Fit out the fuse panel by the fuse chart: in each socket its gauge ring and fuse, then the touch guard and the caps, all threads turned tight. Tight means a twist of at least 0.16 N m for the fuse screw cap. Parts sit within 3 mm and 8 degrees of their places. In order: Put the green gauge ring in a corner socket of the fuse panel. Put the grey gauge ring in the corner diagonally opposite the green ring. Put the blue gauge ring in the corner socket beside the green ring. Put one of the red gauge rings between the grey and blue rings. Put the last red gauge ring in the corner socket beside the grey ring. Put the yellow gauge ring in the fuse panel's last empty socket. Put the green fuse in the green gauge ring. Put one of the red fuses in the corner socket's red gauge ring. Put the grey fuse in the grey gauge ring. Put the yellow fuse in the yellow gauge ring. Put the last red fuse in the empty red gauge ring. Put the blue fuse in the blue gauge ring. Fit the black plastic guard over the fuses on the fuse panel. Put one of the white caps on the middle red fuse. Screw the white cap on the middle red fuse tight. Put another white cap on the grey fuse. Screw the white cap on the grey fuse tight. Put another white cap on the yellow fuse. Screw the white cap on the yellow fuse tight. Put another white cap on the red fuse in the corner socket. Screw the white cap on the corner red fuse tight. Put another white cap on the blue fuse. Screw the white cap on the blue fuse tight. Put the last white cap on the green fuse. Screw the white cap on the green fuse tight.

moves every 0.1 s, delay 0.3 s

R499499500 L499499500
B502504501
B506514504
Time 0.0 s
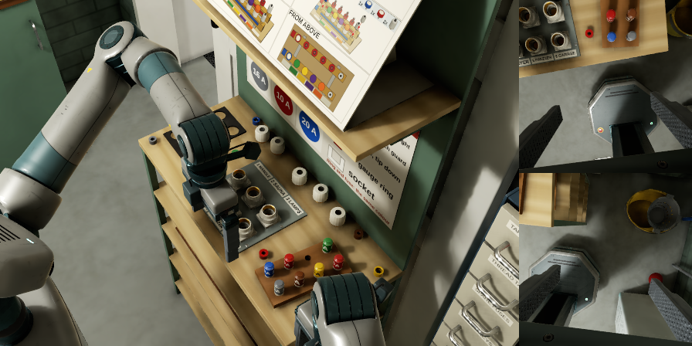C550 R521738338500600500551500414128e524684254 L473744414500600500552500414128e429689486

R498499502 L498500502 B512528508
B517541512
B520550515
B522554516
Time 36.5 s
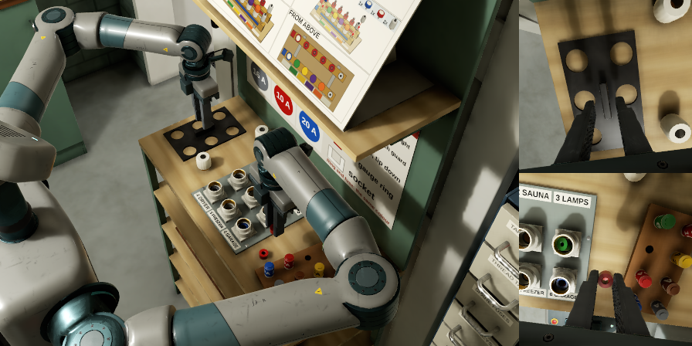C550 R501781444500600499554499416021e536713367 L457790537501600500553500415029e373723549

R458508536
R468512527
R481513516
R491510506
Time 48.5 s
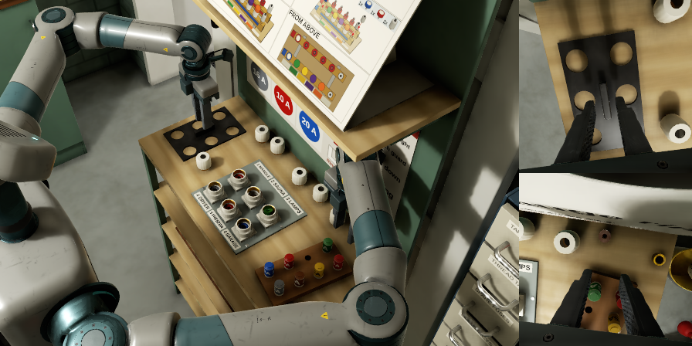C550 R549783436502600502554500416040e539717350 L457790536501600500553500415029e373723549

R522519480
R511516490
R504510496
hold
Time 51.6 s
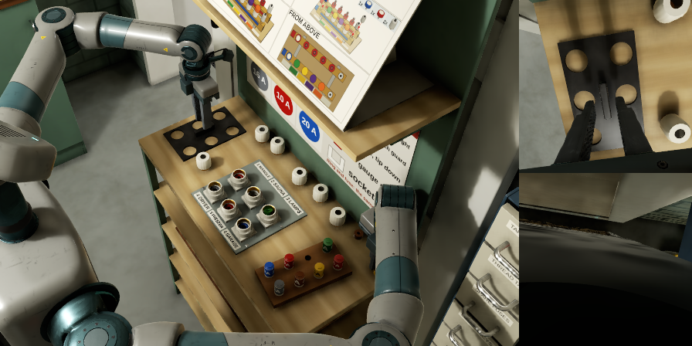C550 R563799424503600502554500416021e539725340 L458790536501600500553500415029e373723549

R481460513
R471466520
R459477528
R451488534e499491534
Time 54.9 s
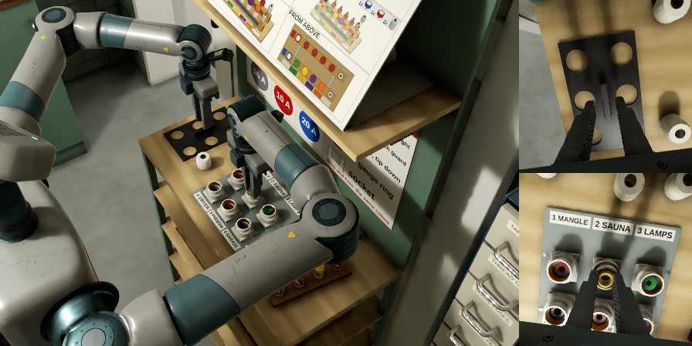C550 R491790476503600502554500416021e525718398 L458790537501600500553500415029e373723549

R500499499500500500503
hold
hold
hold
hold
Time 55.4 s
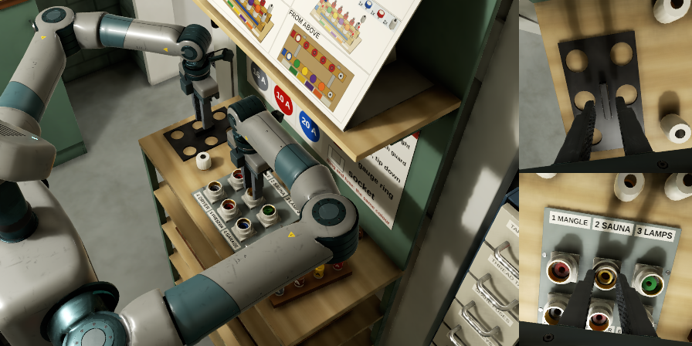C550 R491790476503600502554500416024e525718398 L458790537501600500553500415029e373723549

hold
hold
R500499498
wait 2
R502491496500500500516
R506484492
R518479482
R529480471500501501500
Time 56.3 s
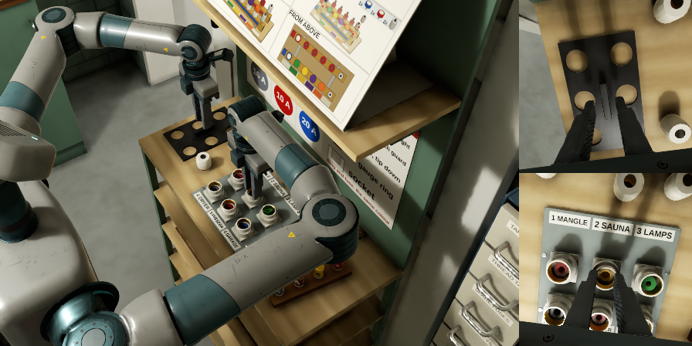C550 R491790476503600502554500416025e525717397 L458790537501600500553500415029e373723549

R541486462499501501500
R546492457499500501500
R548498455499500501500
R548499454499500501500
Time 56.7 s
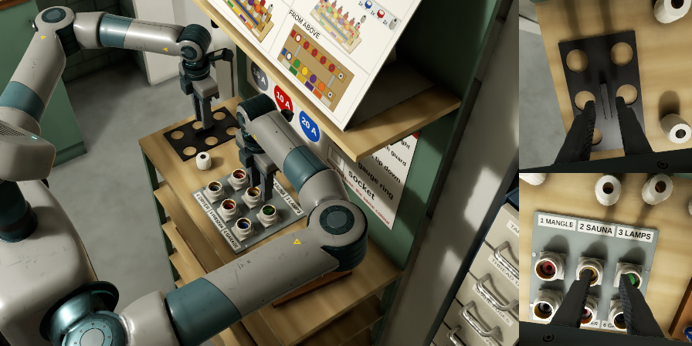C550 R500783468502600502554500416040e530714388 L458790537501600500553500415029e373723549

R548499454499500501500
R548499454499500501500e511502451
R546500456
R542500460
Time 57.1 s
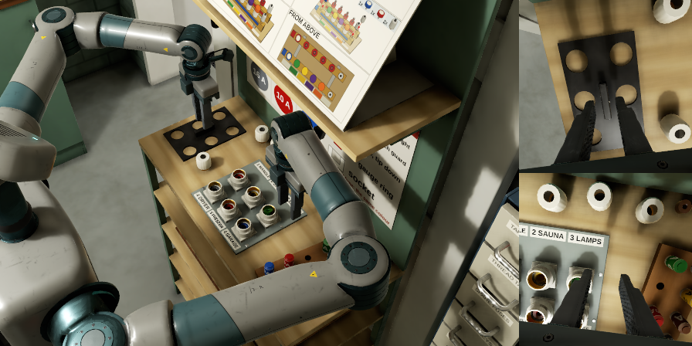C550 R517783453501600501554500416040e536716369 L458790537501600500553500415029e373723549

R532501470
R521502479
R511502489
hold
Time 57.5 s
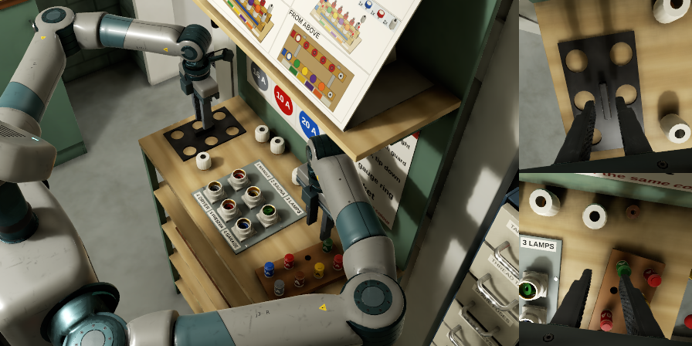C550 R531783440500600501554501416040e538716354 L458790536501600500553500415029e373723549

hold
hold
R499511499
R499521499
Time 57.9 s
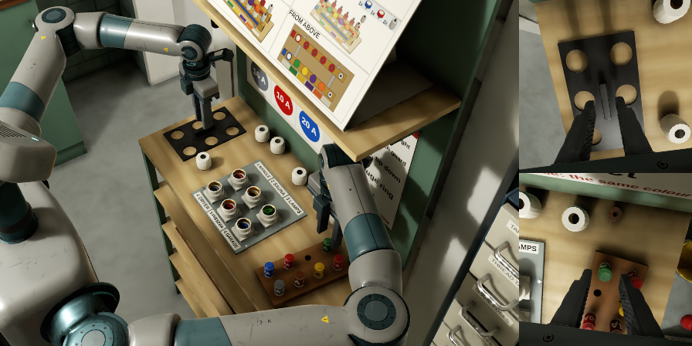C550 R534784437500600500554500416040e539717351 L458790537501600500553500415029e373723549

R499526499
R500520500500500500500
R499512500
hold
hold
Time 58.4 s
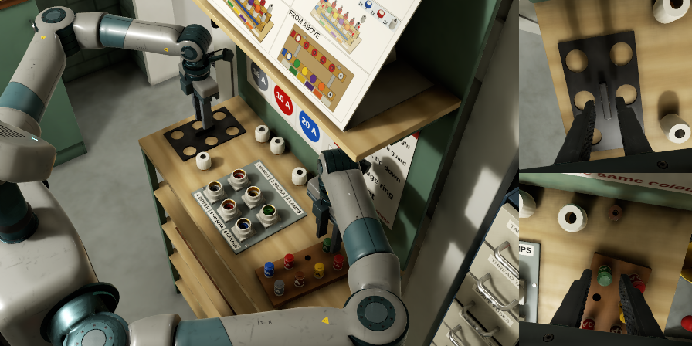C550 R534789437500600500554500416040e539720352 L458790537501600500553500415029e373723549

hold
R500499498500500500460
hold
hold
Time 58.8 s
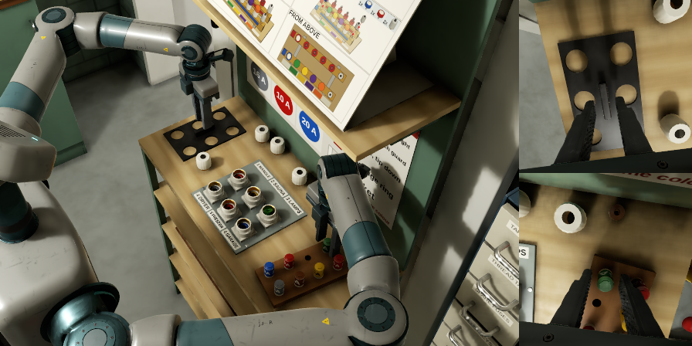C550 R534793437500600500554500416040e539722352 L458790536501600500553500415029e373723549

R499499499
R499497499
R499490500
R499481500
R496469502
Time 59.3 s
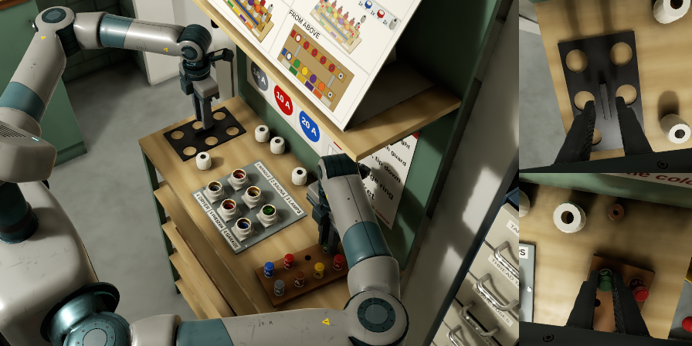C550 R534793437500600500554500416020e539722352 L458790537501600500553500415029e373723549

R491460505e497476509
R481458512e496475517
R472464519
R460476528
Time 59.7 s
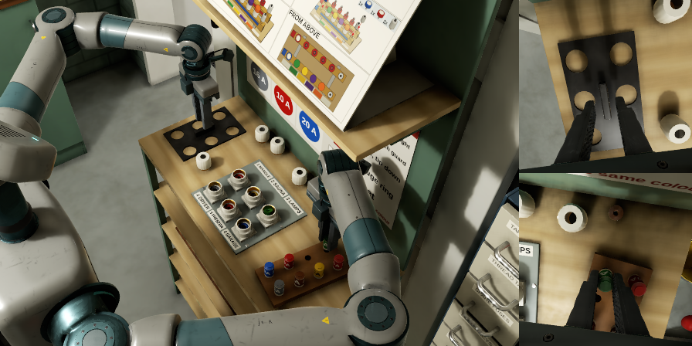C550 R534786438500600500554500416020e539717353 L458790536501600500553500415029e373723549

R452487534
R447495537
R446499538
R450506534e487498546
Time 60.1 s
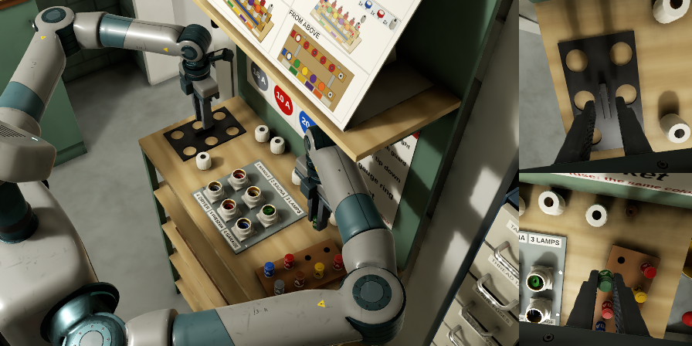C550 R526775443500600500554500416020e537711359 L458790536501600500553500415029e373723549

R457512528e488503540
R472514518
R484513509
R494509503
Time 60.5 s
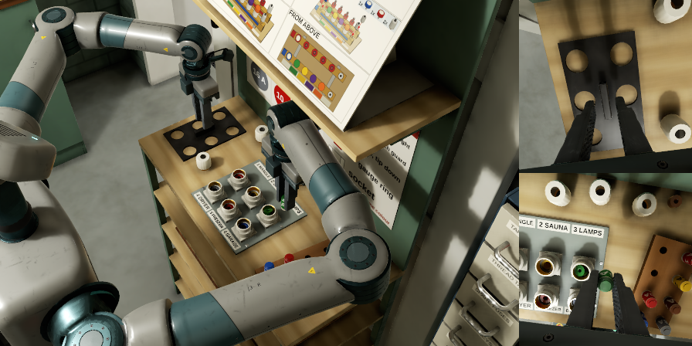C550 R506776458501600499554499416020e532710379 L458790537501600500553500415029e373723549

hold
hold
hold
R501504496
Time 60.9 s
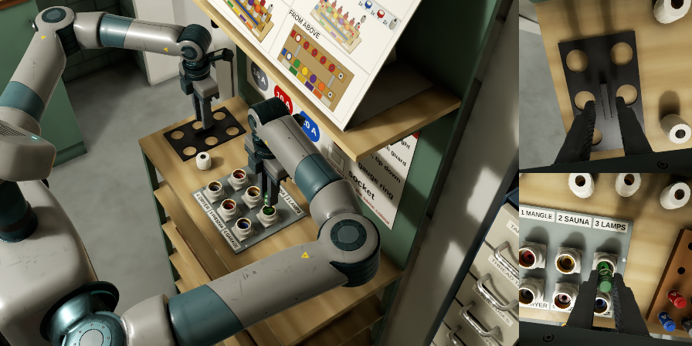C550 R501780462500600500554500416020e532712382 L458790537501600500553500415029e373723549

R502509494
R502510493
R501508496
R500505497
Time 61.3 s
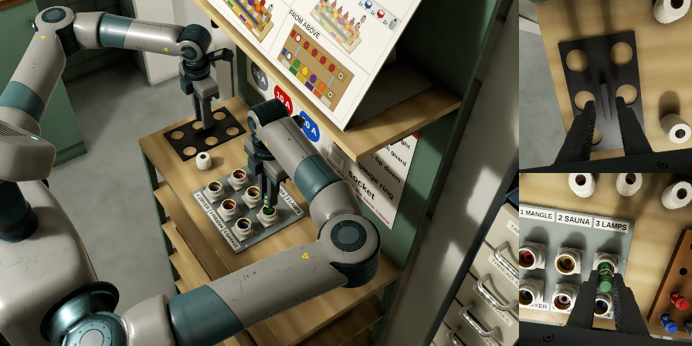C550 R501781461500600500554500416020e532713382 L457790537501600500553500415029e373723549

R499504498
R500504497
R500504497
hold
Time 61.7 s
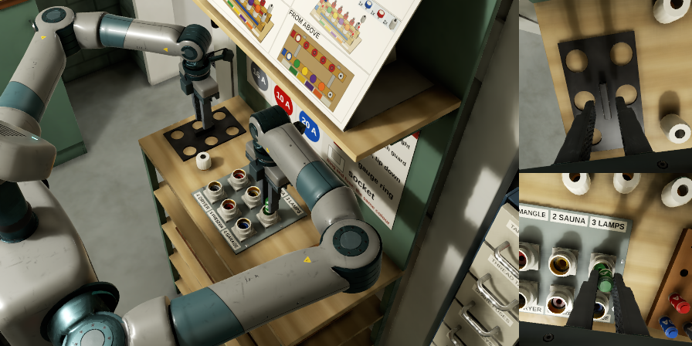C550 R501784460500600500554500416020e532714381 L458790537501600500553500415029e373723549

R500499498
R499493499
R500486501
R504483507
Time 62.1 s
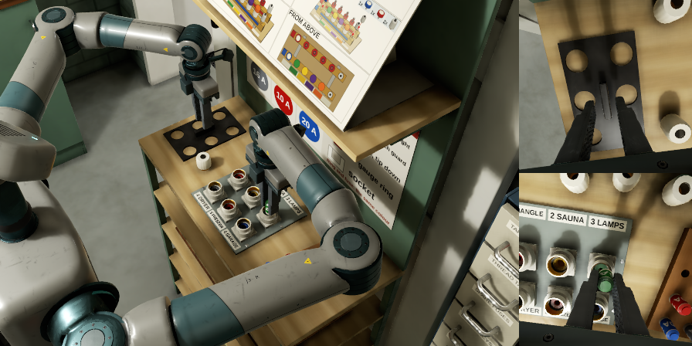C550 R501785460500600500554500416020e533715381 L458790537501600500553500415029e373723549

R508484511
R507489510
R504494505
hold
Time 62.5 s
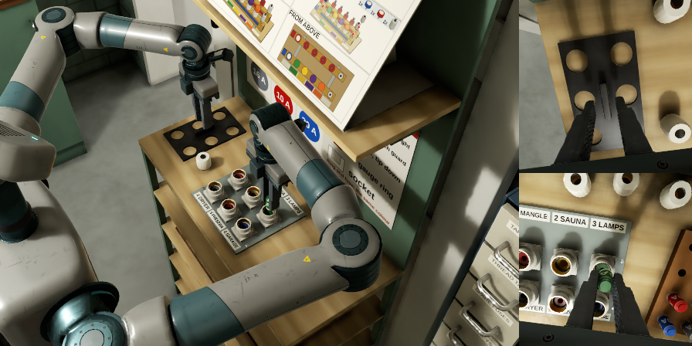C550 R502781462500600500554500416020e532713382 L458790537501600500553500415029e373723549

hold
hold
R494499495
R489501492
R490507492
